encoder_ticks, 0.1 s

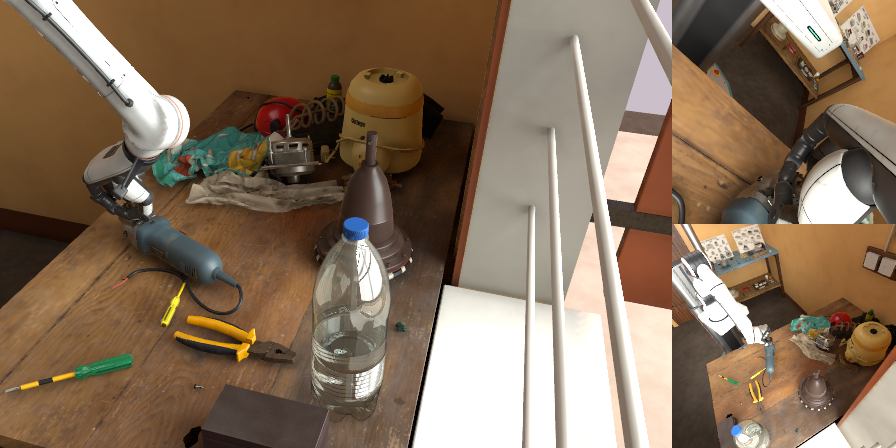R joints 7 36 107 5 84 156, 484 56 827, 14 25 -96, -86 51 1, 0, tips 24 55 155, 27 77 157, 9 62 92, -14 58 82, -31 58 74. Torso joints 534. Base. Camera 711 -999 1511, 14 81 -56, 99 -15 3
2123,2457,3269,2104,2998,3827,0,24,55,155,27,77,157,9,62,92,-14,58,82,-31,58,74,534,0,0,2048

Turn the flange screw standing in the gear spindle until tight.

2104,2475,3236,2040,3042,3777,0,24,54,155,27,79,157,9,62,93,-14,58,83,-31,58,76,534,0,0,2048
